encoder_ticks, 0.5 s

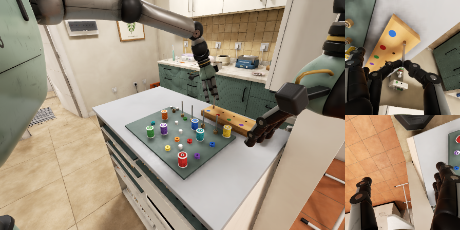R joints 122 40 -119 123 -71 16 80, 446 -190 245, 0 0 -100, 0 100 0, 126, tips 0 -75 145, 23 74 147, 0 74 147, -23 74 147. L joints 92 37 -118 56 -48 26 -16, 719 328 120, 22 -29 -93, 71 70 -5, 1, tips 0 11 145, 23 -79 145, 0 -8 146, -23 -79 145. Torso joints 865. Base. Camera 211 -253 422, 36 79 -49, 90 -44 -5
3430,2503,696,3452,1244,2225,2958,126,0,-75,145,23,74,147,0,74,147,-23,74,147,3100,2473,707,2680,1500,2347,1861,1,0,11,145,23,-79,145,0,-8,146,-23,-79,145,865,0,0,2048

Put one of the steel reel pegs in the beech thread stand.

3430,2503,695,3451,1244,2225,2958,126,0,-75,145,23,74,147,0,74,147,-23,74,147,3091,2469,706,2671,1507,2349,1858,0,0,3,142,23,-79,145,0,4,141,-23,-79,145,865,0,0,2048
